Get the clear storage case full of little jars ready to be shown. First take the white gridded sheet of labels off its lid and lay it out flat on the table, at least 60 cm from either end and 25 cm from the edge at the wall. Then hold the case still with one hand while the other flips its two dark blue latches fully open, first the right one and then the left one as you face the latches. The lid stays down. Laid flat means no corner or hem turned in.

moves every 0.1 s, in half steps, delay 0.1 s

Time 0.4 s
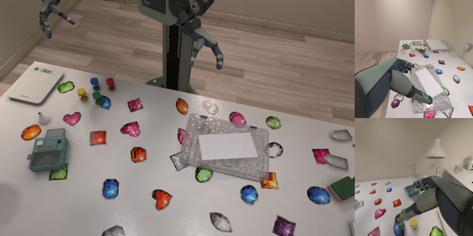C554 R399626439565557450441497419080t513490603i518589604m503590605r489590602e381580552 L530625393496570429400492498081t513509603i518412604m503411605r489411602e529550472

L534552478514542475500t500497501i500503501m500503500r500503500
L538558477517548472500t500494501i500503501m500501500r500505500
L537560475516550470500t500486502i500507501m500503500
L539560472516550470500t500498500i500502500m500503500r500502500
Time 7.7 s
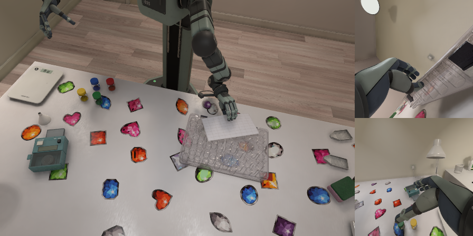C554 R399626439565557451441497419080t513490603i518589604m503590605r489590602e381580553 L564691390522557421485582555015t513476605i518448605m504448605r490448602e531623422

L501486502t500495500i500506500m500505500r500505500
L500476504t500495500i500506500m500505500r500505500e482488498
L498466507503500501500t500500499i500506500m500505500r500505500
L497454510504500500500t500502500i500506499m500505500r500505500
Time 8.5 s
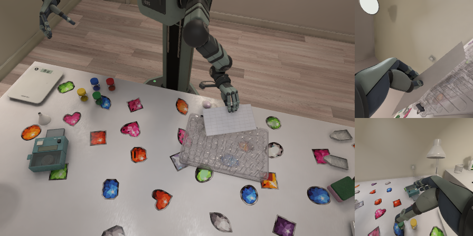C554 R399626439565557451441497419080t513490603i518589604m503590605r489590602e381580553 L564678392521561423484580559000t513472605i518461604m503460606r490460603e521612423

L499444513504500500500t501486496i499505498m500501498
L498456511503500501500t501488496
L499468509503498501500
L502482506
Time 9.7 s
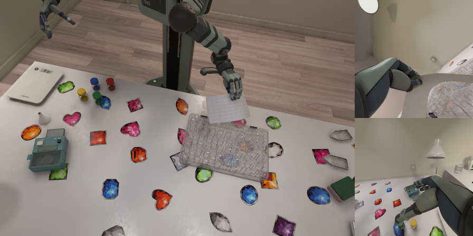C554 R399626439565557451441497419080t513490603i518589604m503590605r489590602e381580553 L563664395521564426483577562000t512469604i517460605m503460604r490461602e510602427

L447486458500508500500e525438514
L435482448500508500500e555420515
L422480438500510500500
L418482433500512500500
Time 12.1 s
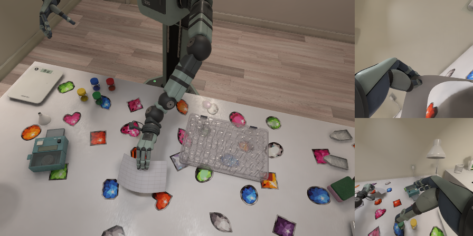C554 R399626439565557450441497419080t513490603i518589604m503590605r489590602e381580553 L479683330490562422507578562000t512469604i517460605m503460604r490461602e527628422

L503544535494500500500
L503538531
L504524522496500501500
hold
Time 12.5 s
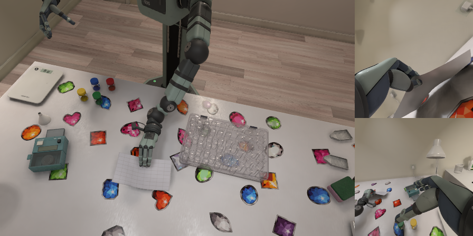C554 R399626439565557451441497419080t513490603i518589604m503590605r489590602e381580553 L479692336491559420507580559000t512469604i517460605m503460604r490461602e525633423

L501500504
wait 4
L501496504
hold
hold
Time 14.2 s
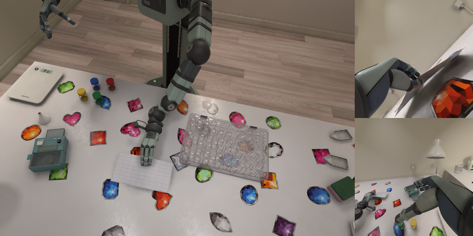C554 R399626439565557451441497419080t513490603i518589604m503590605r489590602e381580553 L480698340491566425508575566007t512470605i517449606m503451605r490452602e528634423

L502504523512500498500t500504500i500497500m500496500r500495500
L503502531510502498500t500502500i500498500m500498500r500498500
L506498543508502499500t500505500i500495500m500495500r500495500
R505500502 L507492551508500499500t500501500i500499500m500499500r500499500
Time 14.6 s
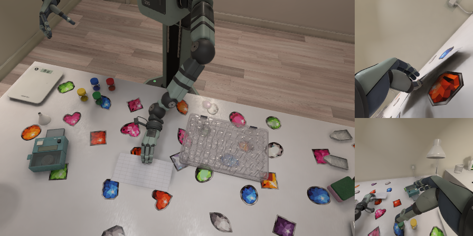C554 R399626439565557450441497419080t513490603i518589604m503590605r489590602e381580553 L481700345492573432509569572013t512473604i517448605m503448605r490447602e532632423

R525508499497494508500 L508480555510500498500t500504500i500496500m500496500r500496500
R549516494496488517500 L510462554513500499500t500502500i500499500m500499500r500499500
R570524488494482524500 L510436548514500499500t500505500i500495500m500496500r500496500
R584530485492478529500 L517414543516500498500t501501500i500499500m500499500r500499500
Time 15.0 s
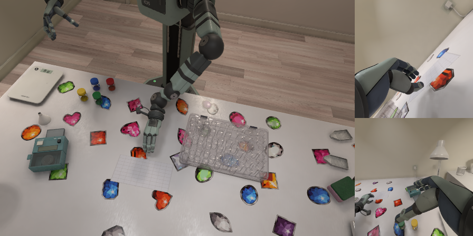C554 R404628439564560452445493417080t513490603i518589604m503590605r489590602e382579551 L482697356492578437510563577020t512477604i518445605m503445605r490444602e539625423

R589532485490476530500 L545414532516502498500t501504500i500496500m500496500r500496500e600474526
R589534487490476530500 L575424522513504499500t500501500i500499500m500499500r500499500e611478538
R591532486492476529500 L601444512510506498500t500505500i500496500m500496500r500496500e617488553
R591532486492478529500 L614462505506508498500t500501500i500499500m500499500r500499500
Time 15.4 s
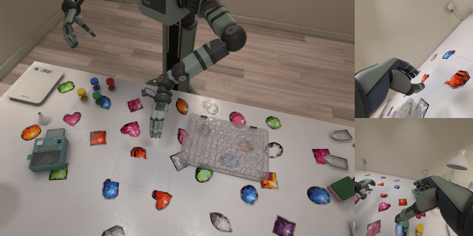C554 R421635435558570459463478410080t513490603i518589604m503590605r489590602e386577540 L491680363492584446511555583026t513480604i518441605m503441605r490441602e560618428

R589532485490478530500 L620470501504508499500t500504500i500496500m500496500r500496500
R589534487490476530500 L620470501504508500500t500501500i500499500m500499500r500499500
R587534488492476529500 L618470501506508500500t500504500i500496500m500496500r500496500
R586534488492478529500 L618470506504508499500t500501500i500499500m500499500r500499500
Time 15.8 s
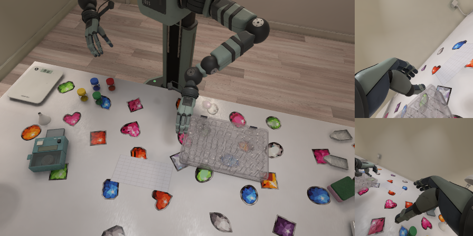C554 R440642432549579463485466407080t513490603i518589604m503590605r489590602e393575526 L515673363490586450517551584032t512483604i518438605m503438605r490438602e584621444

R587532488490478530500 L612468523498508501500t500504500i500496500m500496500r500496500
R587532488490476530500 L600468547491508504500t500501500i500499500m500499500r500499500
R587532488492476529500 L567474579479508506500t500505500i500496500m500496500r500496500
R587532488491478527500 L532482605471506509500t500502500i500499500m500499500r500499500
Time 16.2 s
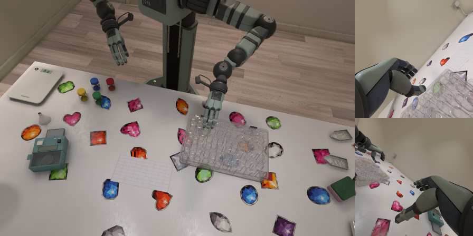C554 R458650429537586465509459409080t513490603i518589604m503590605r489590602e405575513 L538666368486585450522552583038t512486604i518435605m503435605r490435602e598630466

R586532488491478527500 L506486616468506510500t500504500i500496500m500496500r500496500
R584532489491478527500e569516452 L493488610469506510500t500501500i500499500m500499500r500499500
R573530489492480524500 L489492592473504508500t500504500i500496500m500496500r500496500e496530596
R557522493495484519500 L491494570479502506500t500507500i500494500m500493500r500493500e497508563
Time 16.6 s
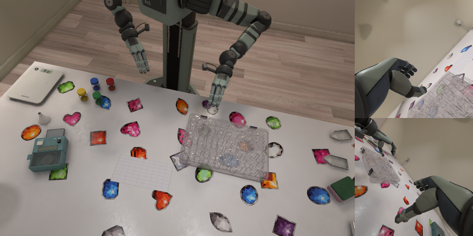C554 R476657426524590465532458415080t513490603i518589604m503590605r489590602e420577502 L542663390479572434521570569045t512489604i518432605m503432605r489432602e602640494

R531512497496492512500 L496496540488502502500t500509500i500491500m500491500r500491500e499496530
R511502500 Le501494508
L499498503498500501500
hold
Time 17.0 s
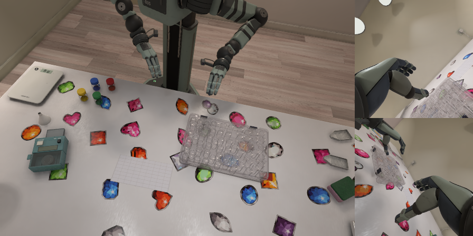C554 R484660424518591464542459419080t513490603i518589604m503590605r489590602e427578498 L541662399476564427520577561061t512497604i518424606m503424605r489423602e602641503

hold
hold
hold
R498498505 L499500503
R498496505
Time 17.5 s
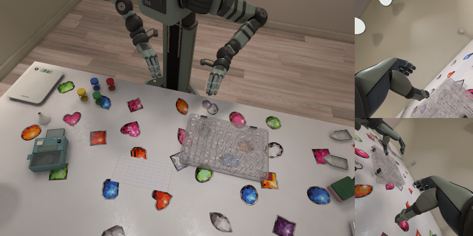C554 R484660424518591464542459419080t513490603i518589604m503590605r489590602e427578498 L541662399476564427520577561063t512498604i518423605m503423605r489423602e602641502

hold
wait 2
Rt504502501i500502499
Rt528520501i501511495m500507499r500503499
Rt548546491i503519490m500517496r499510496
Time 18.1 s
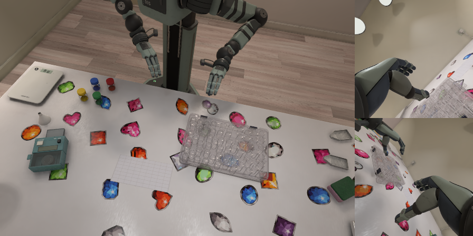C554 R484660424518591464542459419080t513490603i518589604m503590605r489590602e427578498 L540662399476564427520577561063t512498604i518423605m503423605r489423602e602642502

Rt544567474i504527480m500532486r497520490
Rt512574461m500529483r497522487
Rt487556468m500515490
Rm500507493r499508493
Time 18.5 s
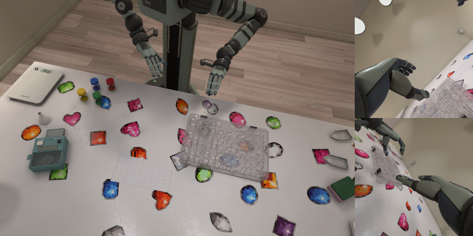C554 R484660424518591464542459419048t567556581i521613589m503620594r487609593e427578498 L540662399476564427520577561063t512498604i518423605m503423605r489423602e602642502

Rt491510494i501504495m501504496r499508493
Rt493504499r499506494
Rt496502499m500502498 Li500499500m500501500
Rr499502498 Lt501503500i499496500m500511497r500506500
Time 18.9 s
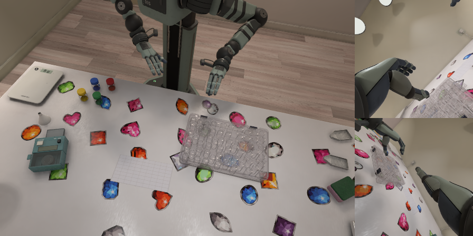C554 R484660424518591464542459419024t550586563i522617586m504628586r486621583e427578498 L540662399476564427520577561063t512498604i518423605m503423605r489423602e602642502

Rr499502497 Lt501507500i497492500m501530485r500527492
Lt501510499i496491498m502535469r502541472
Rr500501498 Lt500509499i496493498m502526462r502534458
hold
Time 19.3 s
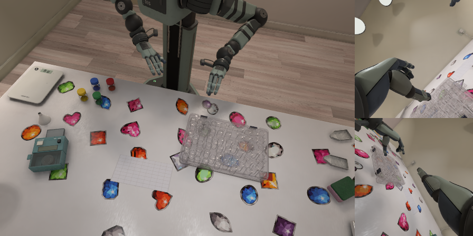C554 R484660424518591464542459419023t547587562i522617586m503629586r485620584e427578498 L540662399476564427520577561060t513505604i515414605m504452589r489451592e602642502

hold
Lr500501494
Lr500499496
R499502503i500503497 L499502503
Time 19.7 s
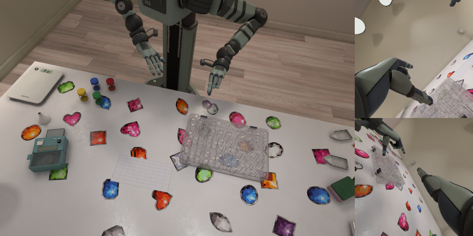C554 R484660424518591464542459419023t547587562i522617586m503629586r485620585e427578498 L540662399476564427520577561061t513511603i513411604m505463563r491467559e602642502

R499512503e499514498 L499512503e501510497
R500526504i500503497e500530500 L499526503e501526497
R501540504i500502497e502542499 L499540503e502540499
R501550502i501502497e502550495 L499548503e500546500
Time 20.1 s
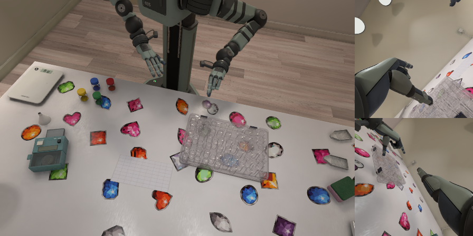C554 R484663425518591464542459419024t547587562i522620583m503629586r485620585e427581498 L540665399476564427520577561061t513511603i513411604m505464563r491466556e602644502

R499550503e502548495 L501548502e498546501
R499544503e501544497 L501544502e500544500
R499538503i500502498e502542499 L500538504e500540500
R499538503i500502497e500542500 L498538505e500540500
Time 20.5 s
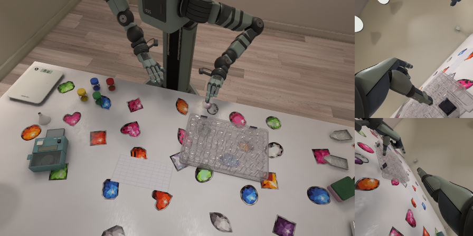C554 R484674425518591464542460419024t547587562i523619583m503629586r485620585e427591497 L541675399476564427520577561061t513511603i513411604m505464563r491466556e601654502

R499538503e500542500 L499540503e500540500
R501538502i500502497e502542499 L499538503e501540497
R501538502i500502498e502542499 L499538503e502540499
R501540502e502542499 L499540503e500542500
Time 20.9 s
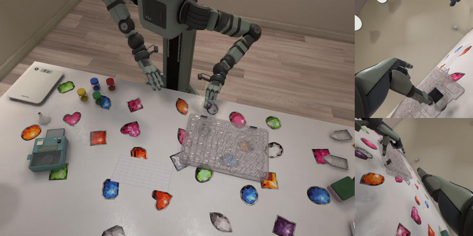C554 R484682425518591464542459419024t547587562i522620583m503629586r485620585e427600497 L540684399476564427520577561061t513511603i513411604m505464563r491466556e602663502

R499540503e502542499 L501540502e500542500
R499536503i500502498e501540502 L501536502e502540499
R499526503e500534506 L499526503e502534499
R499512503e500520504 L499512503e502520499
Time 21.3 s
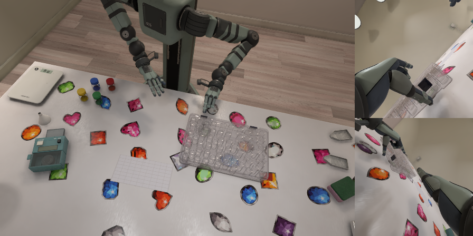C554 R484691424518591464542459419025t547587562i523622580m503629586r485620584e427608498 L541693399476564427520577561061t513511603i513411604m505464563r491466556e602671502

Re500506500 Le502508499
hold
hold
hold
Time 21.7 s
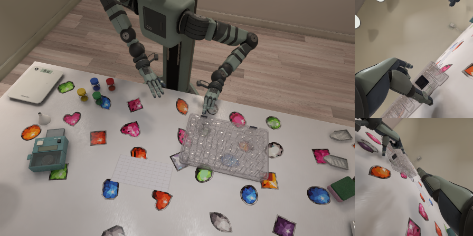C554 R484692425518591464542459419025t547587562i523622580m503629586r485620584e427610498 L540694399476564427520577561061t513511603i513411604m505464563r491466556e602674502

R521504492499494498500 L499500498t500498501i500502501
R544508481499490496500e510534475 L498502494t500495501
R563510469500486494500e505556464 L498504490i500504501
R570512464500484494500e502570461 L498502490t500496501i500505501m500500499r500500499
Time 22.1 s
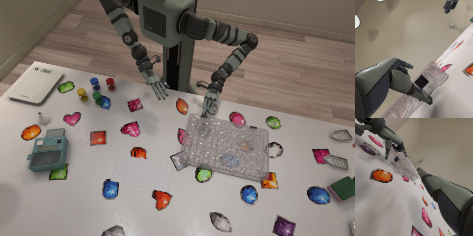C554 R490694422522591464545458421025t547587562i523622580m503629586r485620584e428613496 L540695398476564427520577561058t513508604i513413604m505464563r491466556e602674501

R574512463498484494500e508578460 L497502493t499500500i500503500m500500499
R574512463498484494500e516580464 L497502493t500498500i500504499m500499500
R572510464500486494500e524578469 L499502492t500498500i500503498m500500501
R568514465500486494500e530582473 L499502492t500496500i500504496
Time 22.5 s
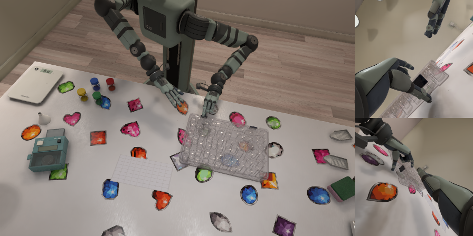C554 R506696413529590467552456427025t547587562i523622580m503629586r485620584e429629488 L540696395476564427520577561052t513506604i513419605m505463562r491466555e602675499

R552518469499490496500e533574479 L497502493t500494496i500503496
R535522474e525572486 L497502493t500496499i500502500m500500499
R522524481e513580490 L499500496502500499500t500497502i500505501m500500498r500500499
R515526488e507586495 Lt499506500i500500499m500500499r500500501e500498496
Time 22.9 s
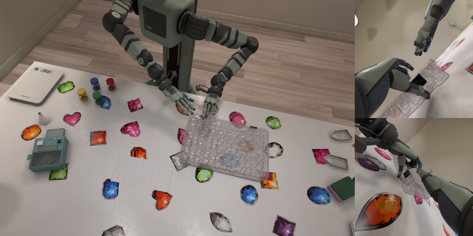C554 R516701407533589469556455430025t547587562i523622580m503629586r485620584e435644484 L540697393476564427520577561043t514499606i513423602m505463562r491466555e602675497

R506524493r500502497e504562500 Lt500504498m500500501
R500520500e503538501 Lt500500496m500500501
R499510503 Lt500497496
Lt500496499i500502500
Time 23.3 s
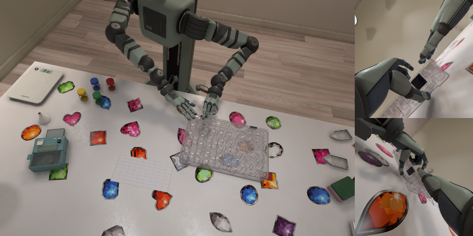C554 R518706405534589469555455430025t547587562i523622580m503629586r485621584e436657483 L540697393476565428520576562045t513501603i513423600m505463562r491466556e602675496

Rr500501498 L499498503t500494501i500506500m500500499r500500498
Lt499500498i500499500m499500500r500500499
Lm500500501
R499502503r499501497 L499498498i500497500m500500501r500500501
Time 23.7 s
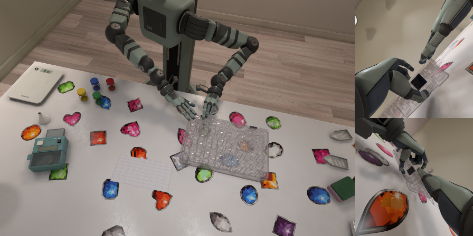C554 R518706405534589469555454430025t547587562i523622580m503629586r486621583e436658483 L540696393476565428520576562041t513497602i513425600m505463562r491466555e602675496

R499506503r499501497 L497498493t500501499
R501508502r499501497 L495498487
R501508502r499500497 L494498485
R499508503r500497501 L498498488
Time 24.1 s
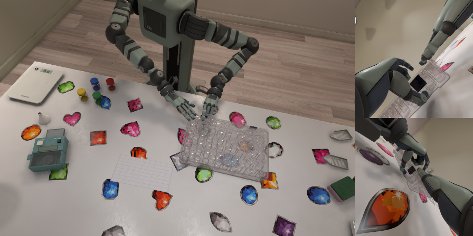C554 R518707405534589468555454430025t547587562i523622580m503629585r485622581e436658483 L539696391476565428520576561043t512499600i513423600m505463563r491466556e602675494

Rr500499499 L499498492
R499504503i500499500r499501498 L498498494
Rr500499501
Rr500498502
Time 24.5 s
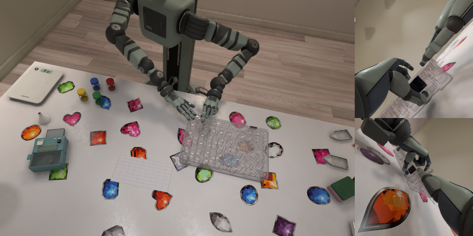C554 R518707405534588468555454431026t547587562i523622580m504630584r485623578e436659483 L539696389476565428520576562043t512499600i513423600m505463563r491466556e602675491

Ri500499501m500498503r500498503
Ri500499500r500499503
Ri500499500m500497504
Ri500500499r500498503
Ri500499500m500498503 L500498504
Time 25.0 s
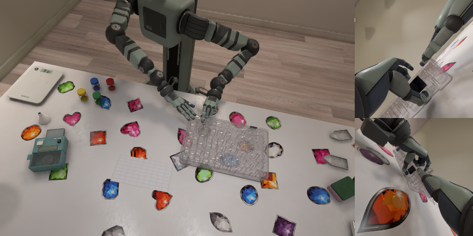C554 R518707405534588468555453431025t547587562i523621581m504630585r485623580e436659483 L539696389476565428520576562043t512499600i513423600m505463563r491466556e601675491

Ri500500499m500498502r500498503 L500498506t500498498i500501498
Ri500500499m500499501 Lt500495500i500504500m500500499
Ri500500498m500497503 Lt500499498i500501498
Ri500500497r500497503 Lt500496500i500504500r500500499
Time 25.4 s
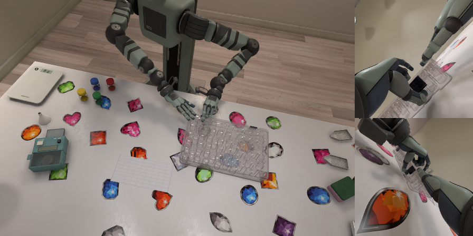C554 R518707405534588468555453431025t547587562i523620582m504629586r485623581e435659483 L539696390476565428520576562040t512497599i513425600m505463562r491466556e602675492

Ri500501496m500498502 Lt501488500i501512499m500500498r500500498
Lt502478498i502521497m500500497r500500497
Ri500501500m499499501 Lt502475496i502522495
Ri500500502m499498502 Li501514496m500500497r500500498
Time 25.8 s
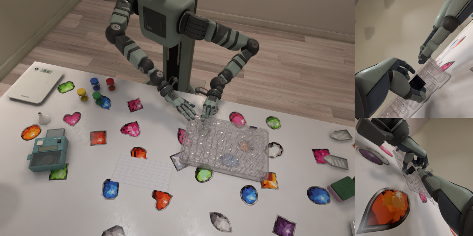C554 R518707405534588467555453431025t547587562i523621578m504629586r485622581e435659483 L539697390476565428520576562025t513489599i514440598m505463560r491466553e602675492

Ri500500502m499499501 Lt501480495i501511496r500500498
Ri500499502m499498501r501498503 Lt502480494m500500497r500500498
Rm499498501 Li502510496r500500498
Rm500498500 Lm500500497r500499498
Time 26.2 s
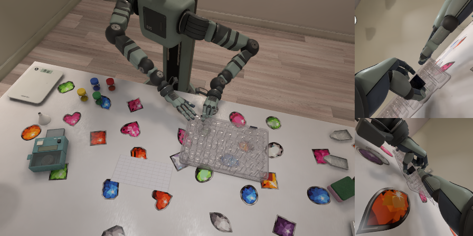C554 R518707405534588467555453431025t547587562i523621581m504629586r485623581e435659483 L539697389476564427520577561024t513489599i514441597m505463557r491466551e601676492

Rm500497501r501498502 Lr500499498
Ri500501499m500499499r501497503 Lt501481494m500500498r500499498
Rm500499499 Lm500499498r500499498
Rm500497502 L499494503508502499500
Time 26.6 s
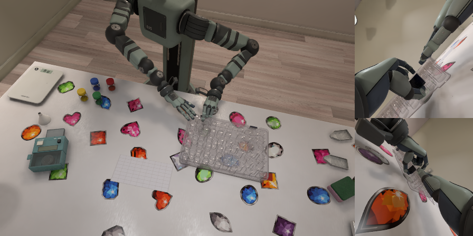C554 R518707405534588467555453431026t547587562i523622579m504630583r485624580e435659483 L539697389476564427520577561023t514487600i514440597m505463554r491465548e601676492

Ri500499501r501495506e508508499 L499494503516502496500r500499499
Rm500497504r501494506 L499496503519500495500t500485494i501510497
Rm500497505r501494507 L499496503519500495500t500483493i501511497
Ri500498502r501493507 L499496503519500495500t500482493i501512497
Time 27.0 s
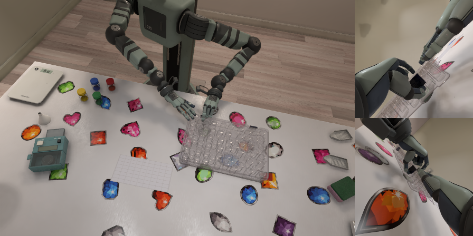C554 R518707405534588467554453431026t547587562i523622579m503630583r485623579e435660483 L539697390477570433521571567024t514487601i514438596m505462553r491464547e602672491

Ri500497503m500496505r501494507 L499496503518500495500
Ri500496503m500496505r502493507 Li502514497
Ri500497503 L500498500507498497500
Ri500497503m501496505r502493507 L500496500
